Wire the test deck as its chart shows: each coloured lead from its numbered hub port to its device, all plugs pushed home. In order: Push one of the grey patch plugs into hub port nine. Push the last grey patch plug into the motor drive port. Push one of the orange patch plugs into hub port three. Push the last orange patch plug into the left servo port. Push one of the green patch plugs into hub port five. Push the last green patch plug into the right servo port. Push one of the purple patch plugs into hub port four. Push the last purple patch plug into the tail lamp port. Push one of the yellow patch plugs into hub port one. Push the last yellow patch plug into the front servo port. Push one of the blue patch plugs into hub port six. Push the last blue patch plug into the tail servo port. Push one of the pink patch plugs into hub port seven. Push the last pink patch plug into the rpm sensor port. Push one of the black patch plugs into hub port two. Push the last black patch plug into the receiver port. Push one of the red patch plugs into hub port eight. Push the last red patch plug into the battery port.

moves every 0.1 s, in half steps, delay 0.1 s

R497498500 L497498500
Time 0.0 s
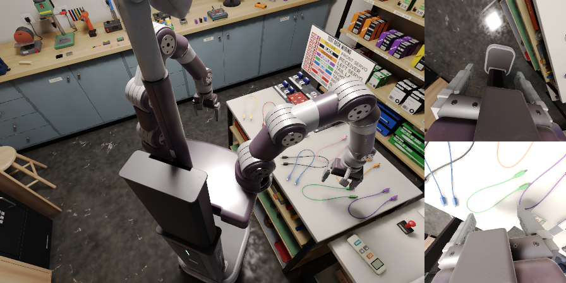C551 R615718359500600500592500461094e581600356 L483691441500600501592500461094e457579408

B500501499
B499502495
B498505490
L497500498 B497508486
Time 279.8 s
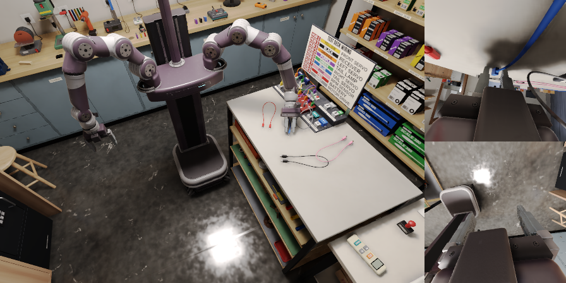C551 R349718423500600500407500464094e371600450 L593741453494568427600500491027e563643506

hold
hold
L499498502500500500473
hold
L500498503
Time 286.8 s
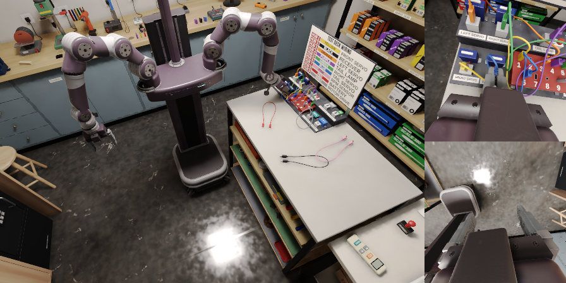C551 R349718423500600500407500464094e371600450 L605734535566571525536499407008e558625521

L499518502
L499520502
hold
hold
hold
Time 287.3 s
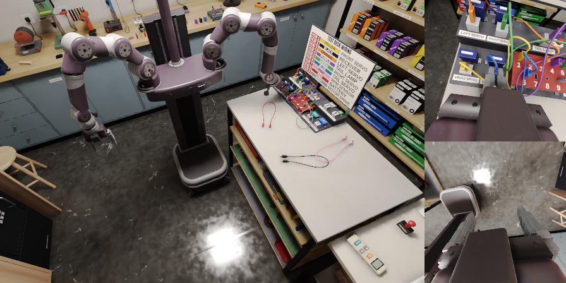C551 R349718423500600500407500464094e371600450 L605734535566571525536499407008e558626520

L499510502
L499498502
L499496502
L499498502
hold
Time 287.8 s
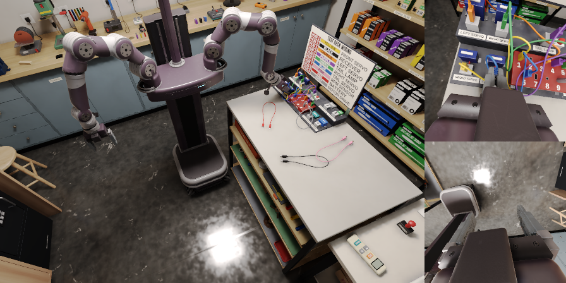C551 R350717423500600500407500464094e371600450 L605734535564573524536499407008e558624521

hold
hold
hold
L497500500500500500510
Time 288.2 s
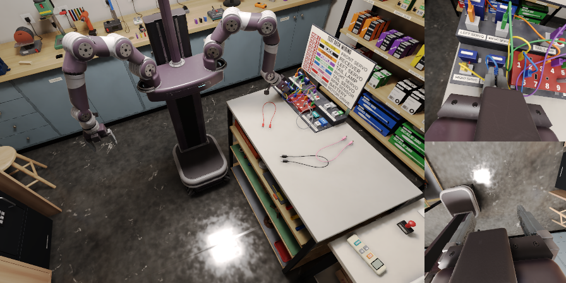C551 R349717423500600500407500464094e371600450 L605734535564573524536499407008e558624521

hold
hold
hold
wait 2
L497494500
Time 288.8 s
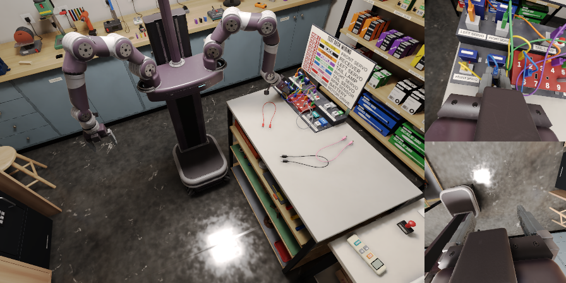C551 R349718423500600500407500464094e371600450 L604734535564573524536499407018e558624521

L485476496
L473452489
L459424481
L456406471497496498500
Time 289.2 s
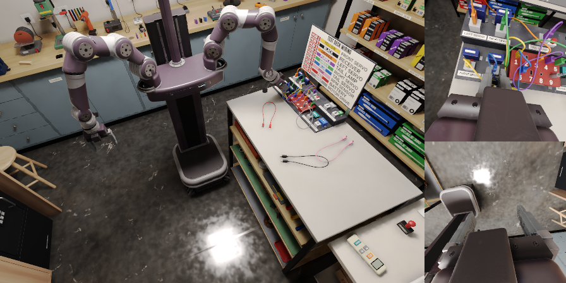C551 R350717423500600500407500464094e371600450 L600727533564573524536499407018e555619520

L473408459485484486500
L497422452473472476500
L518440451462464471500
L529456456458460470500
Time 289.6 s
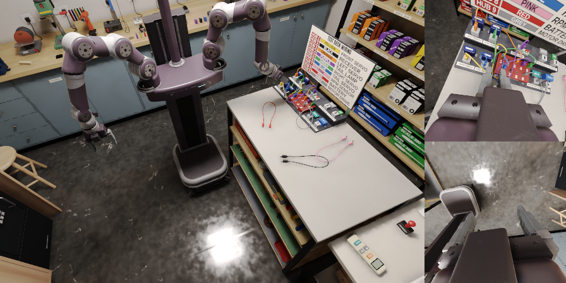C551 R349718423500600500407500464094e371600450 L596708524570568524547481414018e543603514

L531468460454458472500
L529474462451458475500
L527478465449456478500
L526480467448456482500
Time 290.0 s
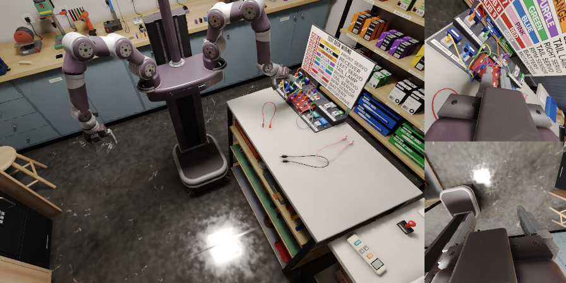C551 R349718423500600500407500464094e371600450 L603702515575561524563444445018e539602509

L524482468450456487500
L523486470450452489500
L522490469452450491500
L519492469455450490500
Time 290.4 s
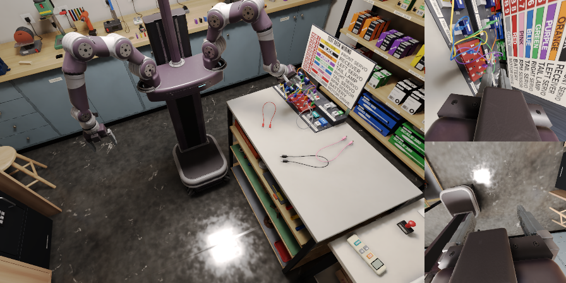C551 R349718423500600500407500464094e371600450 L608699508573563527567426495018e538601506

L517492468456450489500
L517492468456448489500
L514496468457448490500
L514500468459448488500
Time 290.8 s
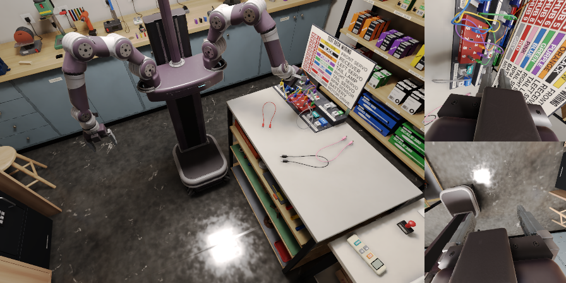C551 R349718423500600500407500464094e371600450 L612697501567567532553427544018e539602501

L514502465459446484500
L514502465462446481500
L512504464463446479500
L512506461463448476500
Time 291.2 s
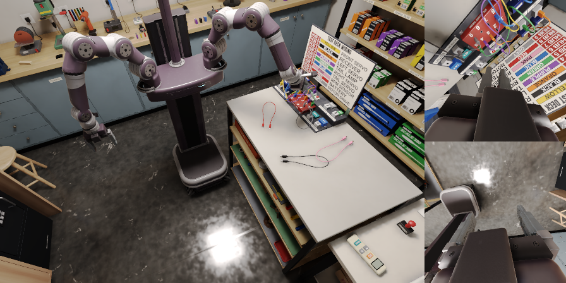C551 R349718423500600500407500464094e371600450 L615698493561570538518441579018e541605496

L511508460464450472500
L512510459463450469500
L513512454463454469500
L512512451464458468500
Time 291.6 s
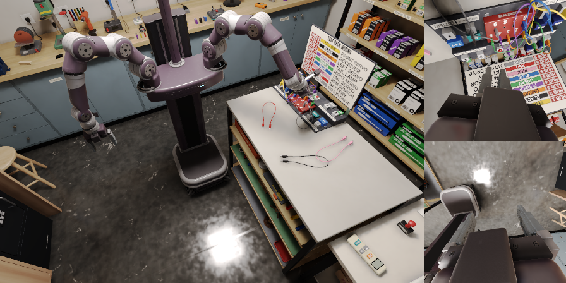C551 R349718423500600500407500464094e371600450 L618700483560568542475467591018e543612490

L512512451468462470500
L511514453472470474500
L508512463479480481500
L506508476487488487500
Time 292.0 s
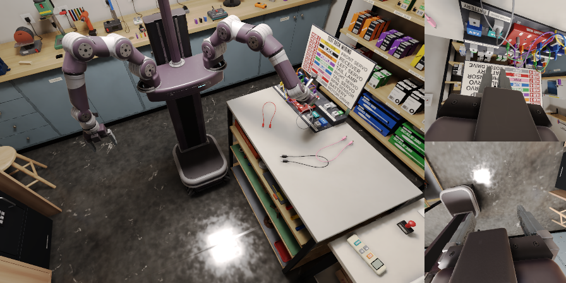C551 R349718423500600500407500464094e371600450 L620703473563565543447494585018e544621483

L503502490
hold
hold
hold
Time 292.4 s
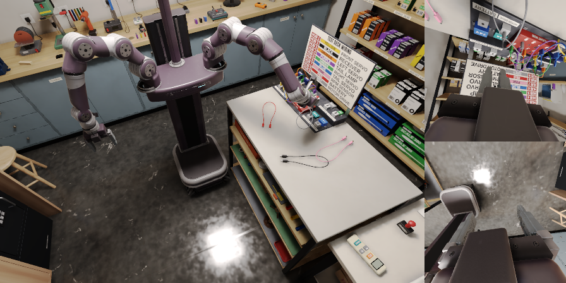C551 R349718423500600500407500464094e371600450 L621704470564564543444500583018e544624481

hold
hold
L500498503
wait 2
L500500503
B504500500
B514500500
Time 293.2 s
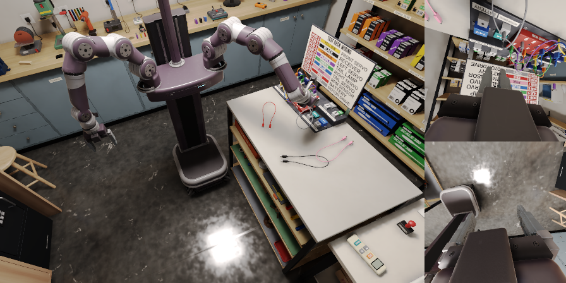C551 R349718423500600500407500464094e371600450 L621704471564564543444500583018e544624481

B527499500
B539499500
B550499500
B557499500
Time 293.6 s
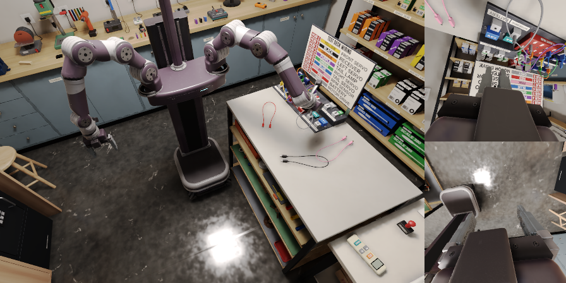C551 R354717412500600499407500464094e374600440 L625703459564564543444500583018e548624471

B558498500
B556498499
B551499499
B543499500
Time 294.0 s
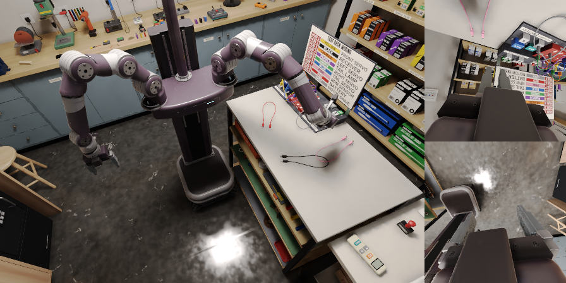C551 R362718387500600500406500465094e383600417 L634704434564564543444500583018e556624448

B532499500
B520500500
hold
hold
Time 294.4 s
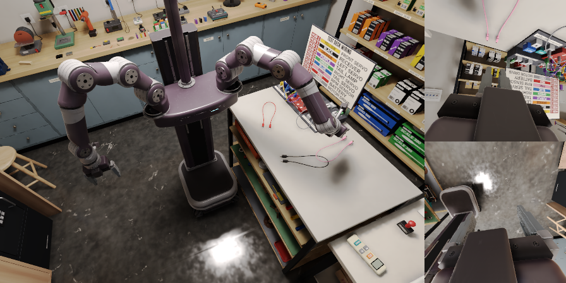C551 R366718376500600500406500465094e388599404 L638704423564564543444499583018e561623435

hold
hold
hold
hold
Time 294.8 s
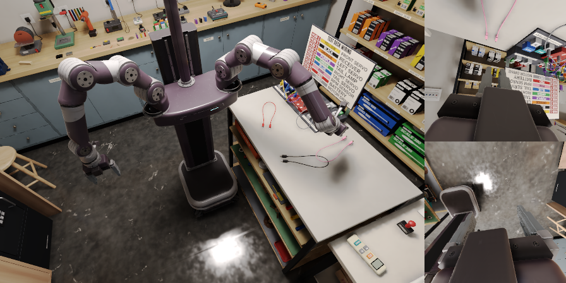C551 R366718377500600500406500465094e388600403 L638704424564564543444500583018e561624434

hold
hold
hold
hold
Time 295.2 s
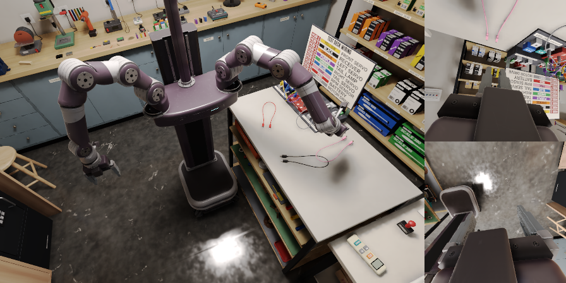C551 R366718377500600500406500465094e388600403 L638704424564564543444500583018e561624434

L515514509500500500528
L534532521501502498500
L554552534501502496500
L565566543502504494500
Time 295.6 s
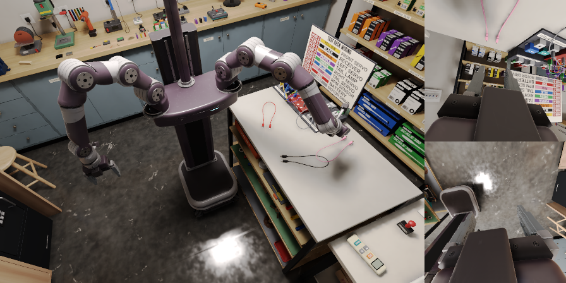C551 R366718377500600500406500465094e388600403 L642707426564564543445499583046e564627435

L569574545502506494500
L567576544502506494500
L554574534502504494500
L537568524
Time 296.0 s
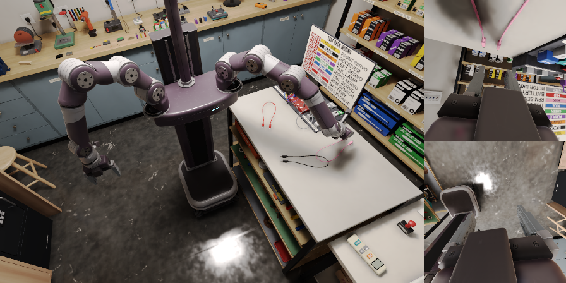C551 R366718377500600500406500465094e388600403 L657725436567560543447499585046e572644439

L517552513
L504534505
L499516502
hold
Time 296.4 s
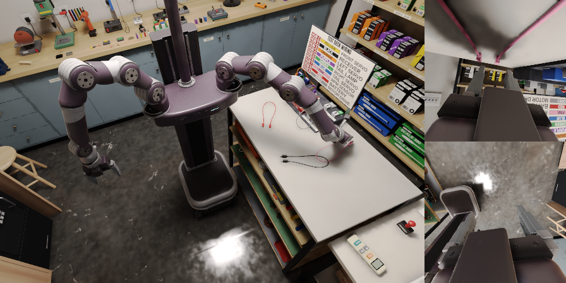C551 R366718377500600500406500465094e388600403 L661735438568559543447499585046e575657440

hold
hold
L500500503498502499478
L500504503
L499508502500502500500
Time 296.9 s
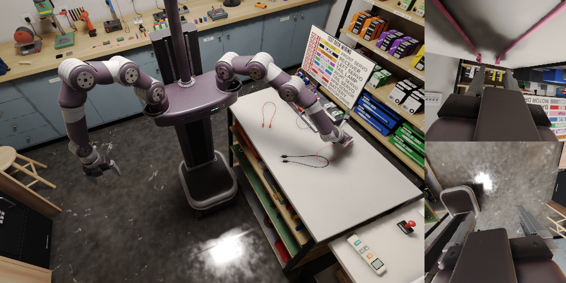C551 R366718377500600500406500465094e388600403 L661735438569559542448500585028e575658441

L499510502
L499510502
L499508502
L499508502
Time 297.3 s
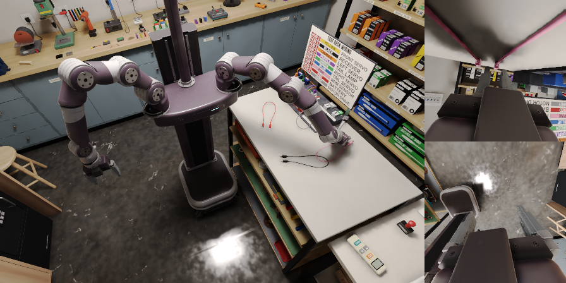C551 R366718377500600500406500465094e388600403 L661738438569559541449500586024e575660441

L499510502
L499510502
L499510502
L499510502
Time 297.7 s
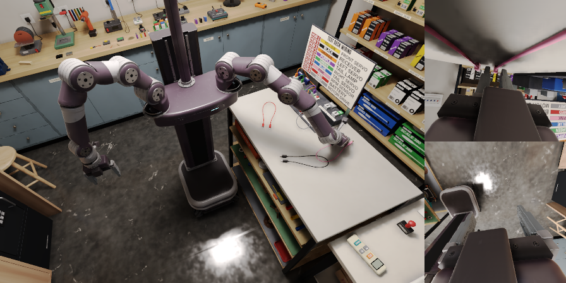C551 R366718377500600500406500465094e388600403 L661740438569559541449500586024e575662441

L499510502
L499498502
hold
hold
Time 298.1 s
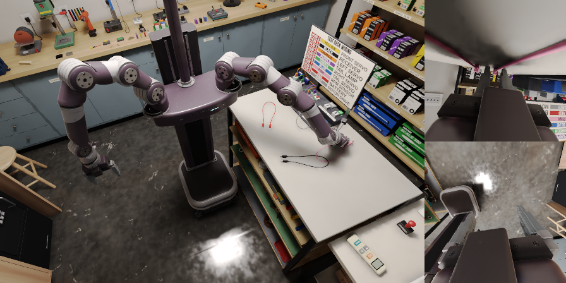C551 R366718377500600500406500465094e388600403 L660741438570559541449500586024e575663441

hold
hold
hold
L500498503500500500476
hold
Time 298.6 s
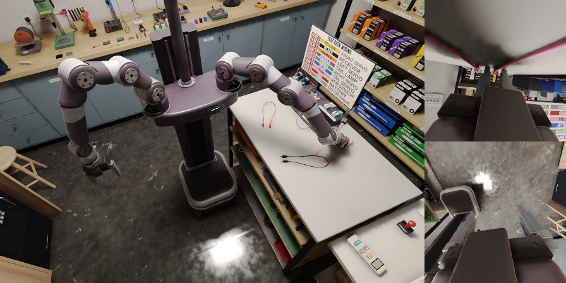C551 R366718377500600500406500465094e388600403 L661741438569559541449500586024e575663441

hold
hold
hold
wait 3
L499490502
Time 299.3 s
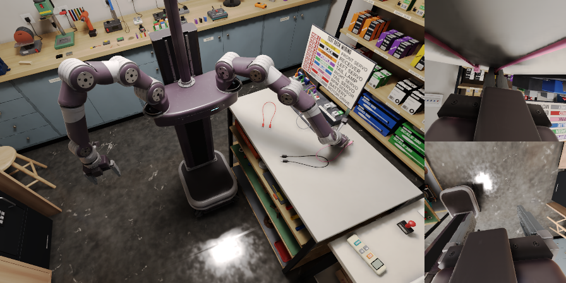C551 R366718377500600500406500465094e388600403 L661741438569559541449500586008e575663441

L500468500501502498500
L498440499503504500500
L492408497506508502500
L486390495509512505500
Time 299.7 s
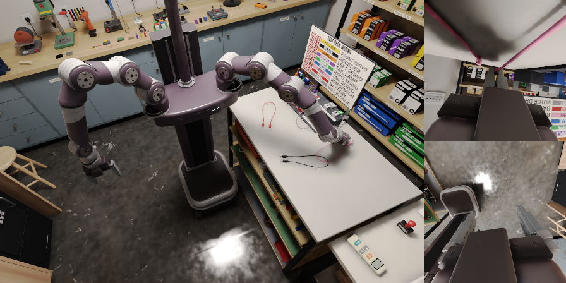C551 R366718377500600500406500465094e388600403 L661734438571558541451499587008e575656441

L477382490514516505500
L473382486518520506500
L469382484522522507500
L468382483522524507500
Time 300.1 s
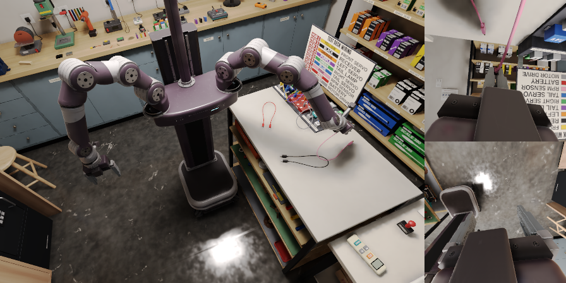C551 R366718377500600500406500465094e388600403 L656710435574557536462490592008e570633442

L469384481525526507500
L471386485527528508500
L474386485528528509500
L477386487528528509500
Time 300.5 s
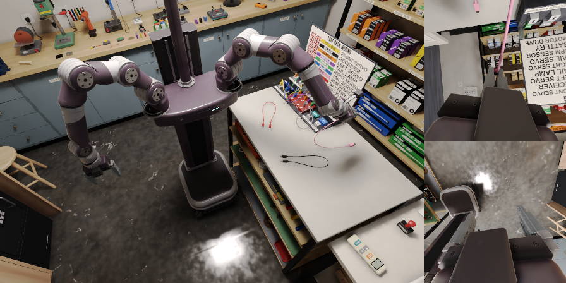C551 R366718377500600500406500465094e388600403 L649686431578554531483471594008e560612444

L480386490531528509500
L485388491531528509500
L489390494531528512500
L491396498531526512500
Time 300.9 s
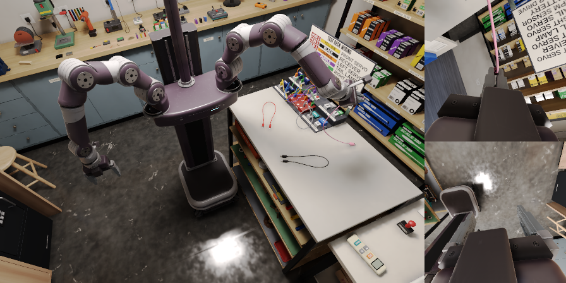C551 R366718377500600500406500465094e388600403 L645662428581553526505450587008e551597449

L482398501531526512500
L463406502533526513500
L436420504537528514500
L412438506539528515500
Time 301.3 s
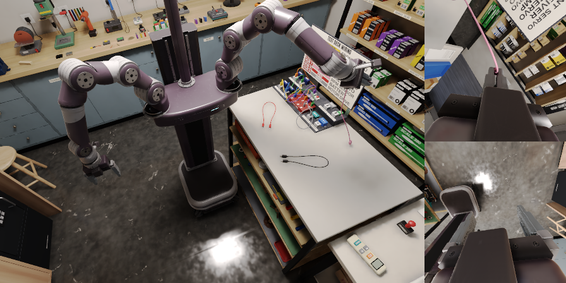C551 R366718377500600500406500465094e388600403 L640641428581554523526432569008e543586454

L397460506538526517500
L390478506538528519500
L388492507539528522500
L390502509540528523500
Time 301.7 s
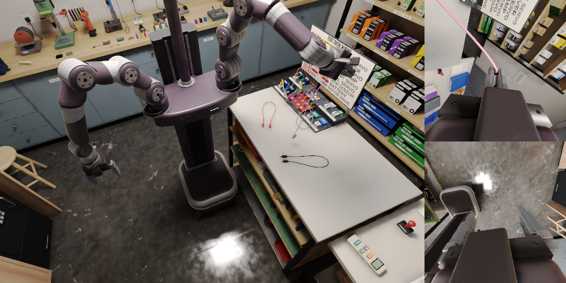C551 R366718377500600500406500465094e388600403 L619631428579557522546420540008e528578462

L390512511540528523500
L396524513540530523500
L409546520540532523500
L435568528539532525500
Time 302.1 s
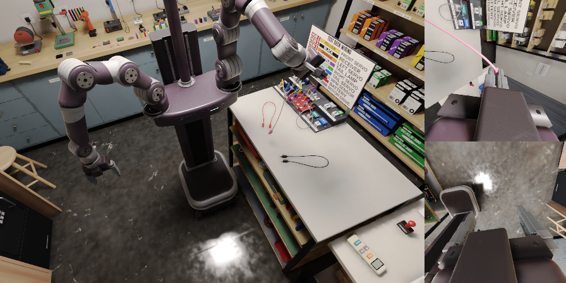C551 R366718377500600500406500465094e388600403 L595634429575562522563423504008e517575470

Re502500501 L471588541539534525500e500494500
Re503500502 L504594551537534524500e512494491
L521590564534534524500
L528582572533536523500
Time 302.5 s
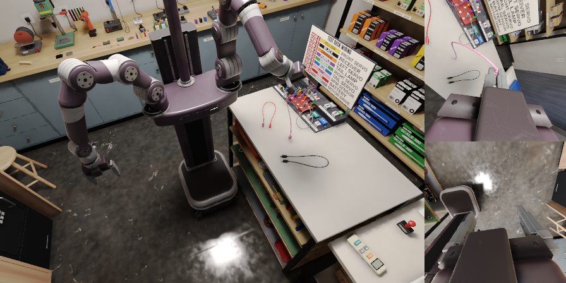C551 R366718377500600500406500465094e388600403 L587648435570567523571436471008e517574471

L532574580531536522500
L531570584531536519500
L533568588529536518500
L534564587527534518500
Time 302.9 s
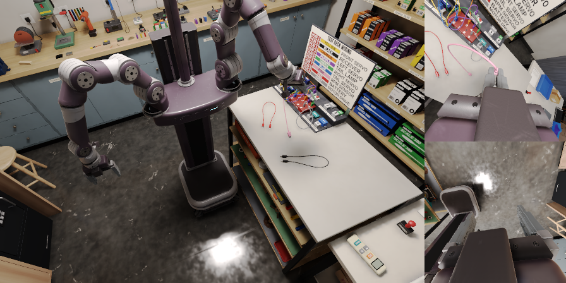C551 R366718377500600500406500465094e388600403 L594668453564574522566462435008e522576471

L534562587525532517500
L534560587522530514500
L534560590520528513500
L533560588517524511500e557534524
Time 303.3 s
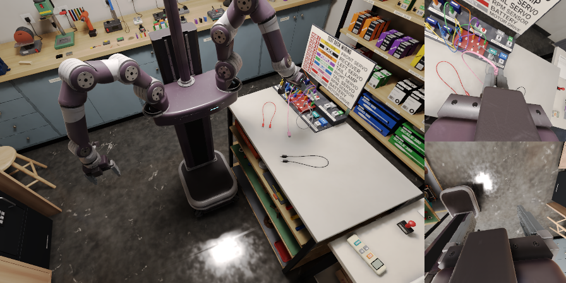C551 R366718377500600500406500465094e388600403 L601682472559578521551484415008e531580473

L534564587515520509500
L535568585512516507500
L534572584506510505500
L532576580
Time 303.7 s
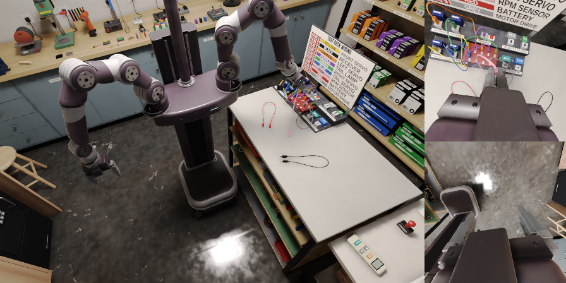C551 R366718377500600500406500465094e388600404 L607694488556580520538497408008e544589479

L528584572
L523588558
L519586545
L513572533
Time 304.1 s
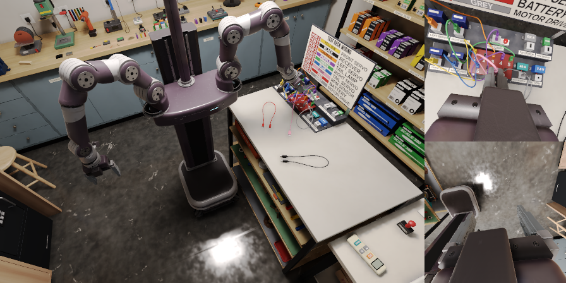C551 R366718377500600500406500465094e388600404 L613715506555581520535499406008e555605489

L507552520
L504532511
L502514504
hold
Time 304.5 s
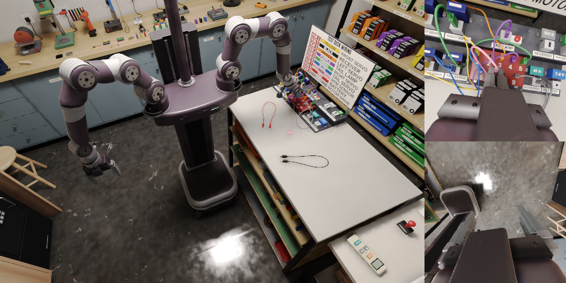C551 R366718377500600500406500465094e388600404 L615727511555581520535499407008e561615493

hold
hold
hold
hold
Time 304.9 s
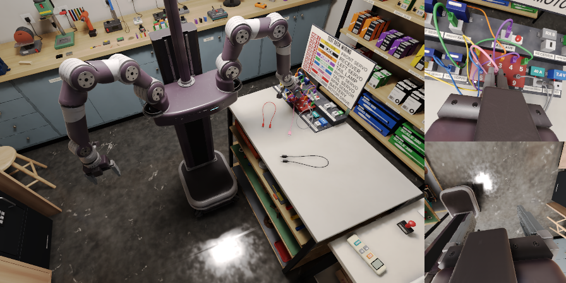C551 R366718377500600500406500465094e388600404 L615727511555581521536499407008e561616493

hold
L500484497
L500468493503500500500
L504468485
L507480478
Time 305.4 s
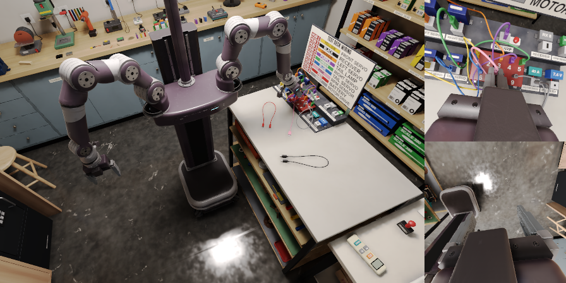C551 R366717377500600500406500465094e388600404 L615724510556580521536500407008e560613492

L510500475
L509518479
L506532489
L502538497
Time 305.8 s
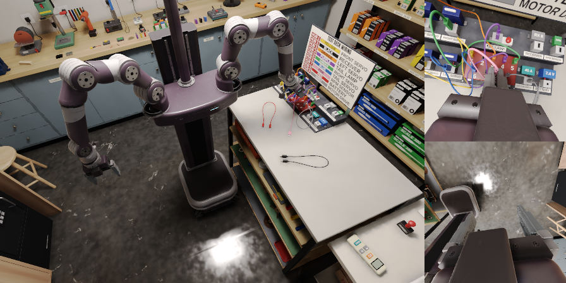C551 R366718377500600500406500465094e388600404 L617723506555580522536500407008e561613489

L498532503
L493520510
L492508517
L490502523
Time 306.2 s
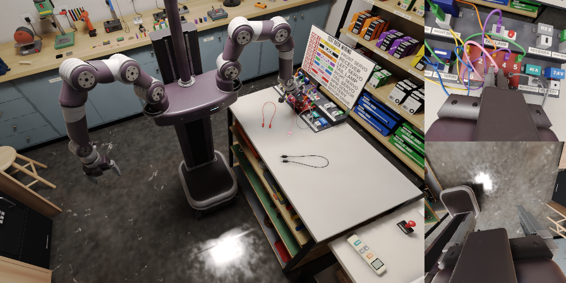C551 R366718377500600500406500465094e388600404 L617730506556580521536500407008e564619489

L492500524
L493498520
L496498512
hold
